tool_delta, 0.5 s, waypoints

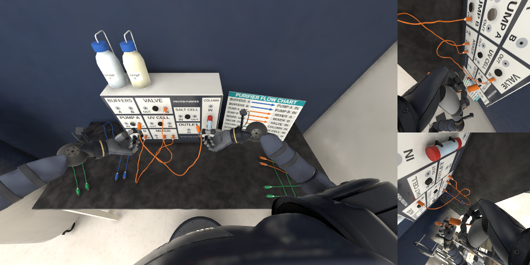R -5 433 330, -98 -20 4, -19 98 10, 0, tips 17 35 106, 19 52 108, 7 44 65, -10 42 58, -22 42 52. L -236 431 347, 80 -20 56, -11 -97 -19, 0, tips 18 -37 107, 19 -52 108, 6 -45 64, -10 -43 57, -22 -41 52. Base. Head -16 52. Camera 763, 0 78 62, 100 0 0

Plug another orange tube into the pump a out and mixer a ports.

R500500503500501500501t501504498i501495497m500500500r500500500l500500500 L501500498500500500500t500496498i501505497m500500500r500500500l501500499
